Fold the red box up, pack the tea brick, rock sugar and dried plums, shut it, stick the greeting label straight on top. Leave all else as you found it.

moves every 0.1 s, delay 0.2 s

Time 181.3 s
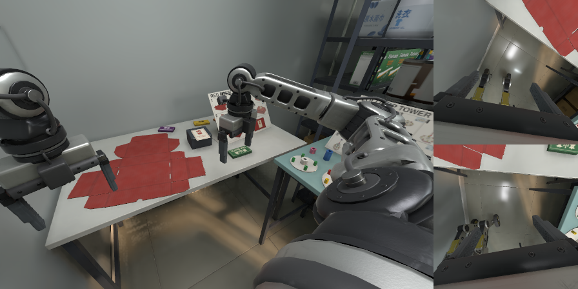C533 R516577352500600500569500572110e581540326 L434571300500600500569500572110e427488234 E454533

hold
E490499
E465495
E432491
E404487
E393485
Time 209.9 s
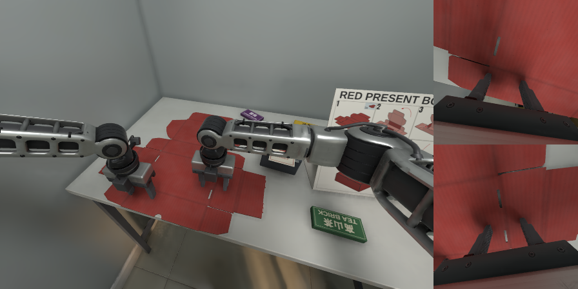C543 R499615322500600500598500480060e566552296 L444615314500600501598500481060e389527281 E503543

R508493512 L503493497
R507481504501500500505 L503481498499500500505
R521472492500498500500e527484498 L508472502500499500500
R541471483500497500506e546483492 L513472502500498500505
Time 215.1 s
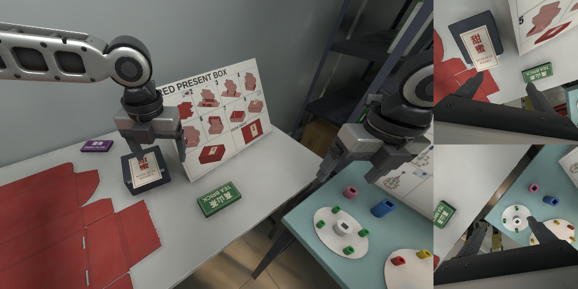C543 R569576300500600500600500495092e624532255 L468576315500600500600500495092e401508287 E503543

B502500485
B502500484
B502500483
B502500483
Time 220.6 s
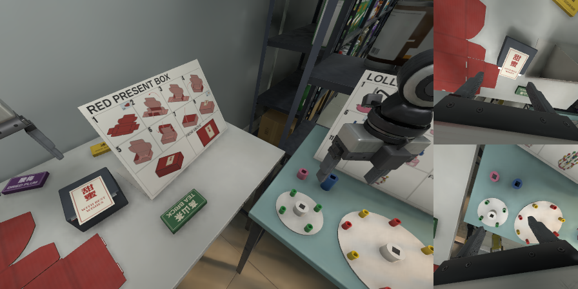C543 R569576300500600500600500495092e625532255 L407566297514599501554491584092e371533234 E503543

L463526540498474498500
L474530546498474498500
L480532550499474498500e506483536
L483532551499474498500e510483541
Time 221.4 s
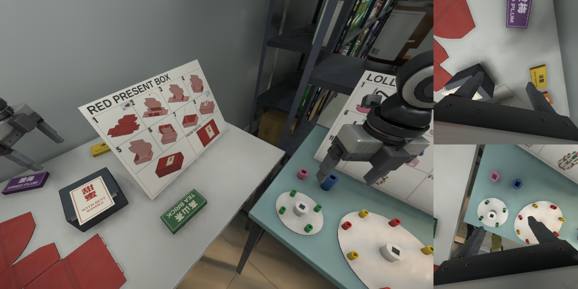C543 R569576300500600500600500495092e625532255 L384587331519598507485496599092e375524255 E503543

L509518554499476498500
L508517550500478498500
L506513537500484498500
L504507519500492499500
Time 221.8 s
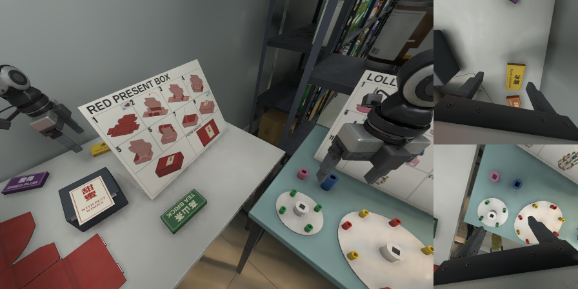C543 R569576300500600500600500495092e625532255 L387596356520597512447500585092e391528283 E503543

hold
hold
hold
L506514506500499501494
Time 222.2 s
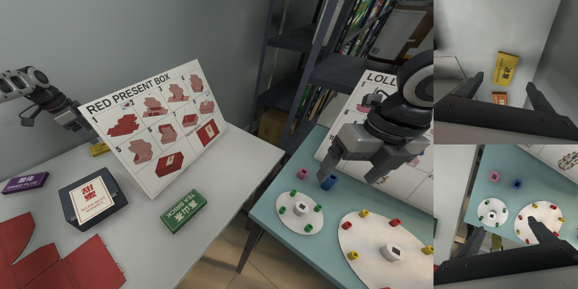C543 R569576300500600500600500495092e625532255 L389599364520597514438501579092e396531287 E503543

L512527510500499501487
L513531511500499500500
L509526508501499500494
L505521504
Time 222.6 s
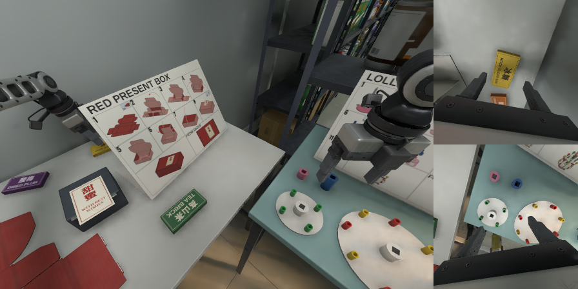C543 R569576300500600500600500495092e625532255 L392606366519597514438500578079e401537291 E503543

L502516501500500500468
L500510500
hold
hold
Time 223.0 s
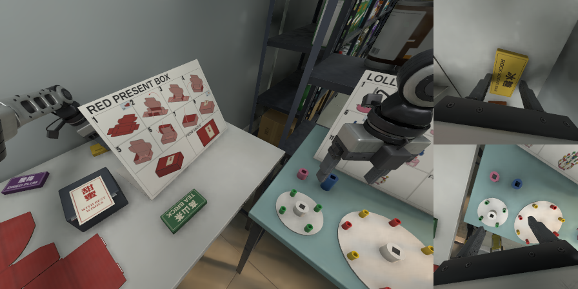C543 R569576300500600500600500495092e624532255 L393613368519597515437500578055e406542294 E503543

hold
hold
L500482500
L499461498500501500500e478468488
L494458484500503500500e466463478
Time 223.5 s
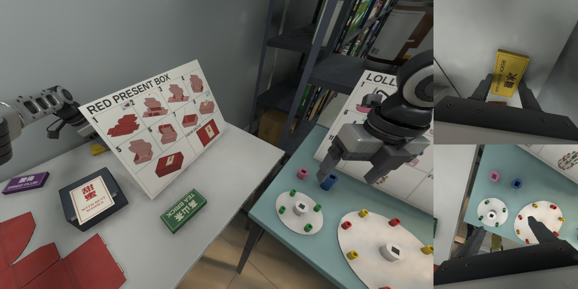C543 R569576300500600500600500495092e624532255 L393613368519597515437500578055e404540293 E503543

L491473468500506500500e460471465
L488482459500508499500e459479457
L487480451500510499500e461483452
L485477444499511499500
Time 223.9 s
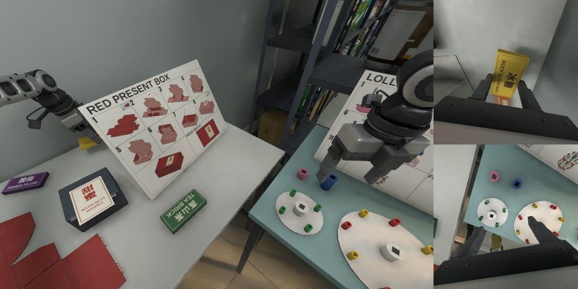C543 R569576300500600500600500495092e624532255 L391599362519597515441499581055e393529284 E503543

L484477440499512500500
L487476440499512500500
L499472443500512500500
L511467446499513499500
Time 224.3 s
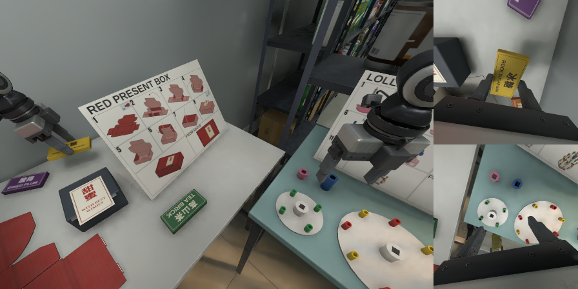C543 R569576300500600500600500495092e625532255 L385590336521597511456499590055e375525255 E503543

L517465447499513500500
L521466448499512500500
L531470454499512500500
L542474461499512499500e501512485
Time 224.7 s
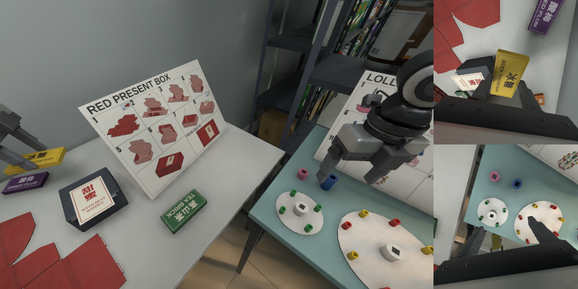C543 R569576300500600500600500495092e625532255 L388578316523597508470499596055e371530240 E503543

L550478467499512500500e500508493
L554484473499512500500
L559496484499512500500
L563506495499513499500
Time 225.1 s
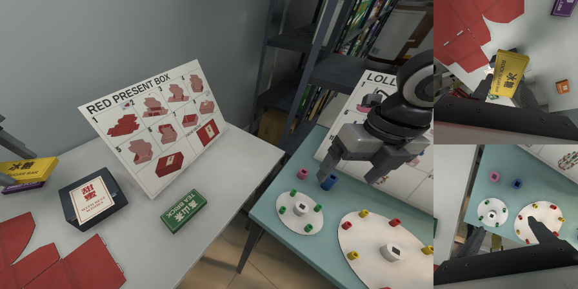C543 R569576300500600500600500495092e625532255 L405567299523597504487499599055e371535231 E503543

L565510500499513499500
L564511503500512499500
L563512506500512499500e516467553
L561514512500512499500e524468559
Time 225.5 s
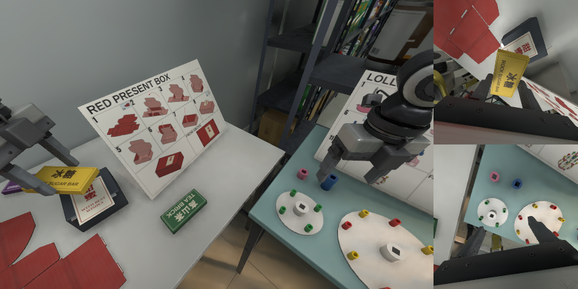C543 R569576300500600500600500495092e625532255 L430568295523597498505501600055e371528242 E503543

L557516523501511499500e534473563
L555519532500511499500
L553520536500512499500
L553520536501512499500
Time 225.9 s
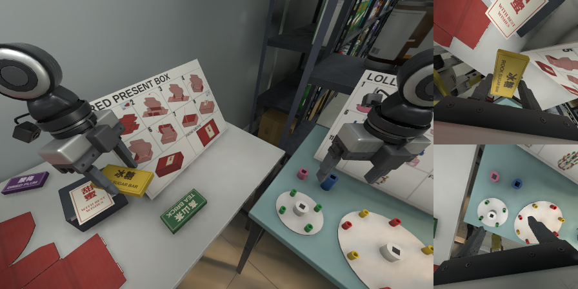C543 R569576300500600500600500495092e625532255 L458575302523597494524501597055e386513273 E503543

L554520536501512499500
L554520536501512499500e558508543
L554520536501512499500e559511536
L553521535501512500500
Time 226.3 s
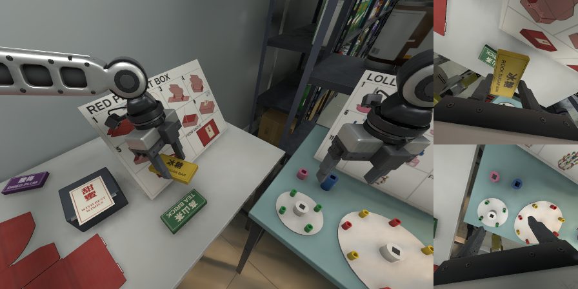C543 R569576300500600500600500495092e625532255 L478582315522597490539501592055e402514290 E503543

L551524535501512499500
L547528535501512499500
L541532534501511499500
L535535531501510500500
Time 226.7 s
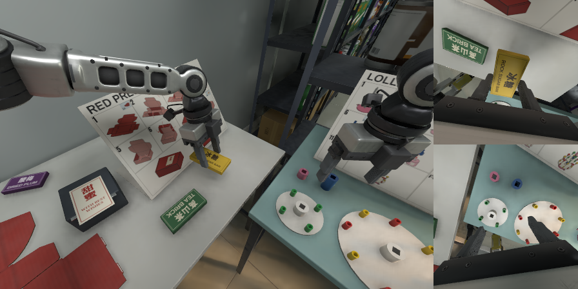C543 R569576300500600500600500495092e624532255 L499591329520597486555501584055e427521303 E503543

L523536521501507500500
L511535508
L502527502501501499500e509515499
L501518500500500499520e505509499
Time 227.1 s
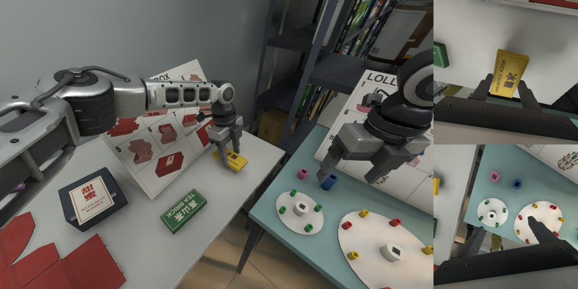C543 R569576300500600500600500495092e624532255 L514607342517597484566501575055e451537305 E503543

L501508500e503502499
Le502503500
L500501500
hold
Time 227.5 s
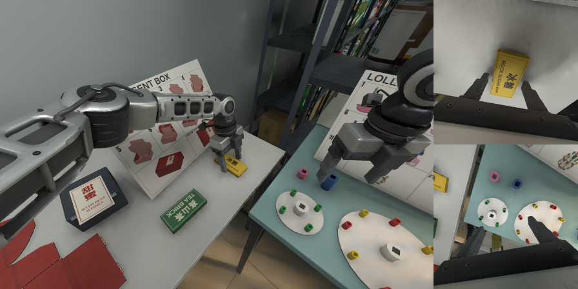C543 R569576300500600500600500495092e625532255 L514614342518597484566500575075e453539305 E503543

hold
hold
L498478499
L494458495
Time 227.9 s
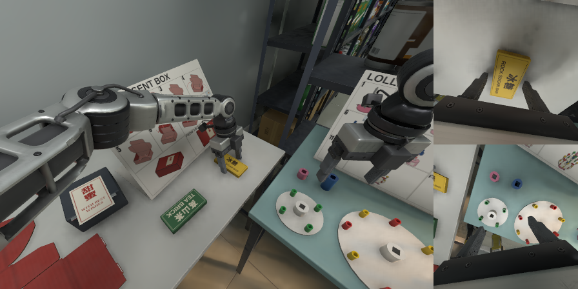C543 R569576300500600500600500495092e625532255 L514614342518597484566500575075e452539305 E503543

Re500501500 L484452487e468465502
L475459479e460466499
L470462475
L468464473499499501504
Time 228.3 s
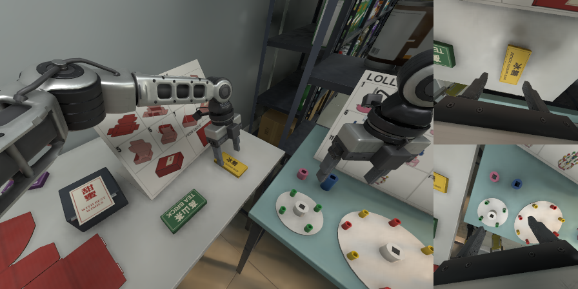C543 R569576300500600500600500495092e625532255 L509599338518597484566500575075e445530306 E503543

L461471470500496502500
L453479467500492504507
L448483465500490505500e449478475
L448484465500490505504
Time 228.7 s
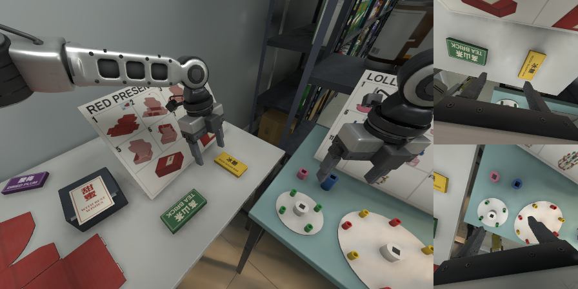C543 R569576300500600500600500495092e625532255 L491584324516598486561501579083e419516300 E503543

L448485465500490505500
L448485465500489505504
L448484464500489506500
L448484466500490506500
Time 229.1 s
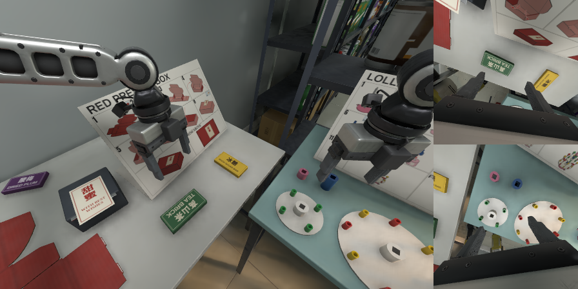C543 R569576300500600500600500495092e625532255 L469577309512599490548503588091e398510286 E503543

L446485472500490505500
L443486480500489505500e464511449
L439487489500490506500
L438488497500490506500
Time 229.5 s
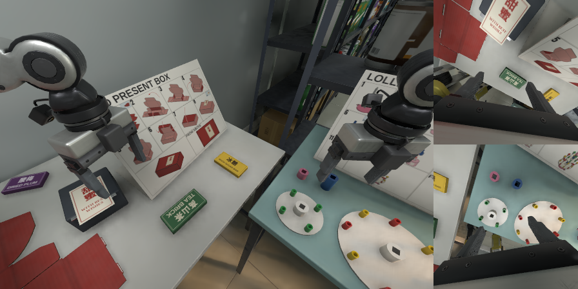C543 R569576300500600500600500495092e625532255 L450571298507599493536504593091e385512271 E503543

L436488500500490506500
L436489501500489505500
L437496505501489505500
L438505510500490506500
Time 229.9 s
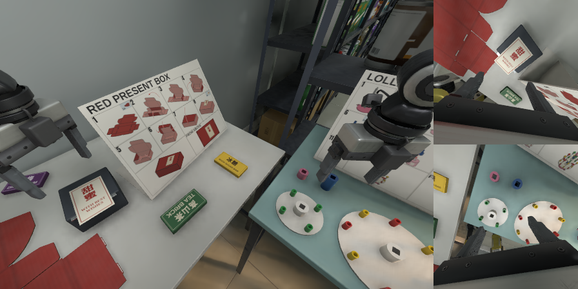C543 R569576300500600500600500495092e625532255 L424566297501600494521505598091e374521251 E503543

L438512514500490506500
L439517516501489506500
L442525518501489506500
L446532519501490506500
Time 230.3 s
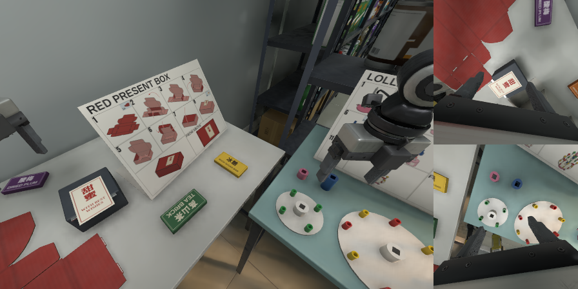C543 R569576300500600500600500495092e625532255 L398568301495600495506505600091e371529241 E503543

L448536520501490506500
L449537521501490506500
L450535525501490506500
L451533529501489506500
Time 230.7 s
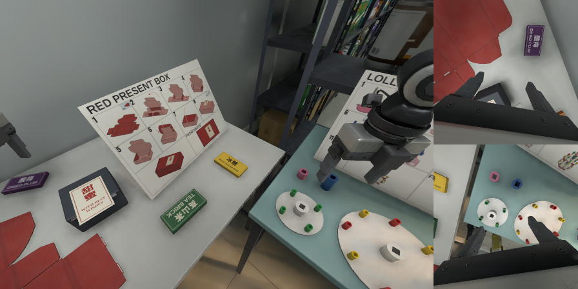C543 R569576300500600500600500495092e625532255 L376581309489599495490504599091e371530240 E503543

L451532531501489506500
L455530529502491505500
L471519519502495504500
hold
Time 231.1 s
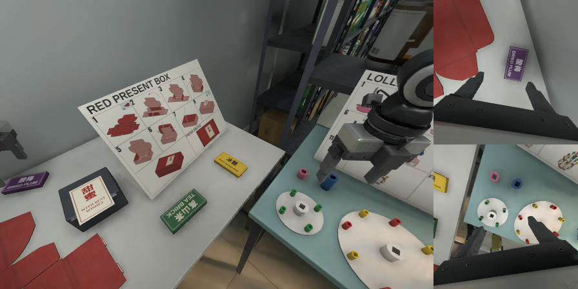C543 R569576300500600500600500495092e625532255 L356595321482598494474502597091e374527252 E503543

hold
L499500500
L498504501500499500490
L493522503
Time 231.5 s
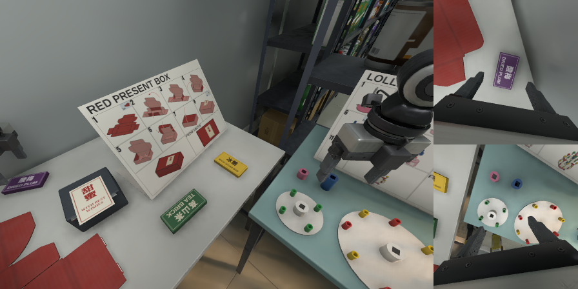C543 R569576300500600500600500495092e624532255 L351598324480598494472500596091e376528259 E503543

L488539505500499500489
L491539503
L497527501500500500468
L500513500
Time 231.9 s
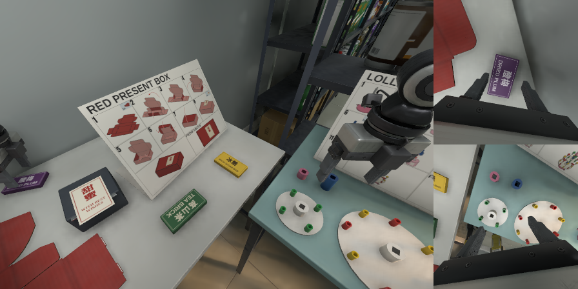C543 R569576300500600500600500495092e625532255 L348609326480598494470500595070e378530263 E503543

hold
hold
hold
hold
L499499500
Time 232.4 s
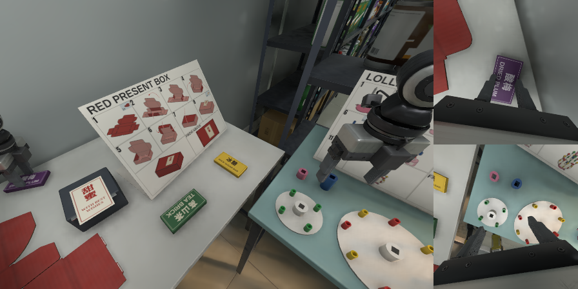C543 R569576300500600500600500495092e624532255 L347612326480598494470500595041e378532266 E503543

L499488500500501500540
L499483500500500501540e497491495
Re501497500 L500485499500500501540e499492497
L500494500500500500512
L500499500
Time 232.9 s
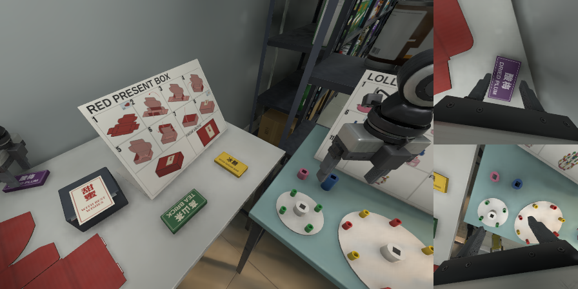C543 R569576300500600500600500495092e625532255 L347608326480598494471500596078e378530264 E503543

hold
hold
hold
hold
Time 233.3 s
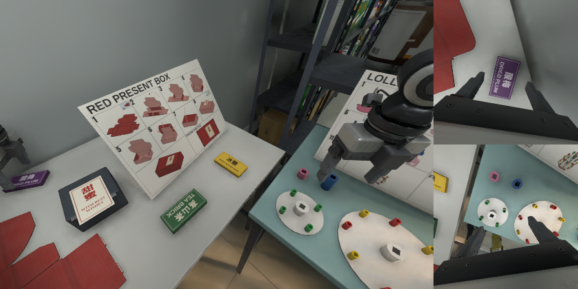C543 R569576300500600500600500495092e625532255 L347606326480598494471500596088e378530263 E503543

L502509501500501500496
L503517501500501500492
L503519501500501500500
L501516500500501500492
L500510500500500500500
